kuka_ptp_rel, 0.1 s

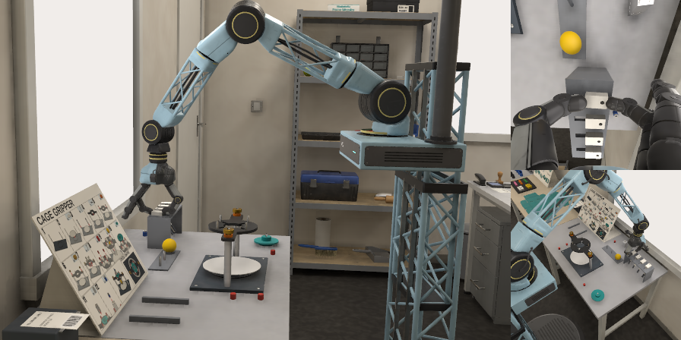R joints -7 58 -19 91 28 36 -22, 783 -75 112, 0 0 -100, 100 -9 0, 29, tips 0 -26 156, 30 102 173, 0 26 159, -30 107 171. Torso joints 650. Base. Camera 515 1873 574, -3 -99 -15, -100 2 3

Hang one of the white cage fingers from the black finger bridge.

PTP_REL {A1 -0.17, A2 -0.80, A3 -0.23, A4 0.30, A5 -0.27, A6 0.49, A7 0.18}
GRIP(14.1)
SET_ring({ring_x 0.0, ring_y -2.3, ring_z 1.2})
